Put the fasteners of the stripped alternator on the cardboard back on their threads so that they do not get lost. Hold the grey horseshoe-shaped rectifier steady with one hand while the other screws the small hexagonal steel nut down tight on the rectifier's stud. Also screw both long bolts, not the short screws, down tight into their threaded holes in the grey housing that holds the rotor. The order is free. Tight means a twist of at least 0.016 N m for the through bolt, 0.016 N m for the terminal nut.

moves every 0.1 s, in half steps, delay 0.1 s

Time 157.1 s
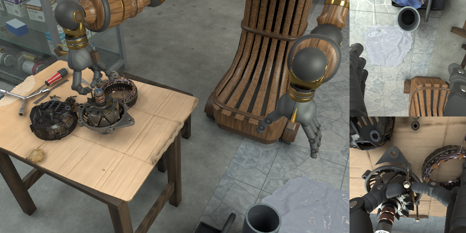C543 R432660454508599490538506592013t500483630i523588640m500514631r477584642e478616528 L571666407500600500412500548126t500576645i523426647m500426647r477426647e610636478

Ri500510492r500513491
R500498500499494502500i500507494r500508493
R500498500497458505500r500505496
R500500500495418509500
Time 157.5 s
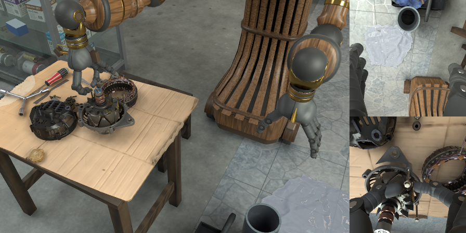C543 R432660454507599490532507594016t500482629i523600631m500516631r477600631e478616528 L571666407500600500412500548126t500576645i523426647m500426647r477426647e610636478

R499500502492402509500
R499500502492400509500i500501499
R500498500493398512500
R501498498493398512500
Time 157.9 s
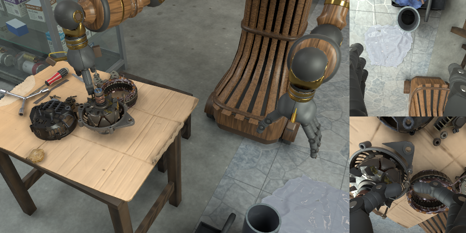C543 R432660454507599490459512590016t500482629i523602630m500516631r477602629e478616528 L571666407500600500412500548126t500576645i523426647m500426647r477426647e610636478

R500500500492400509500
R498500499492400509500
R498498499494400510500
R500498500494400510500
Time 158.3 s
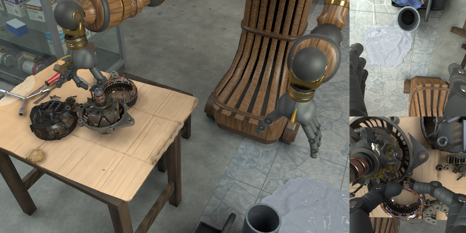C543 R432660454507599490407510534016t500482629i523602629m500516631r477602629e478616528 L571666407500600500412500548126t500576645i523426647m500426647r477426647e610636478

R500498500492398509500
R500500500491398511500
R500498500491400511500
R501498498494400510500
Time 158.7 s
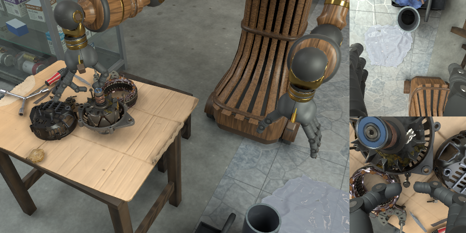C543 R432660454507599490409502458016t500482629i523602629m500516631r477602629e478615527 L571666407500600500412500548126t500576645i523426647m500426647r477426647e610636478

R501498498494400510500
R502500501492406509500
R502500501494442506500
R500498500499480502500
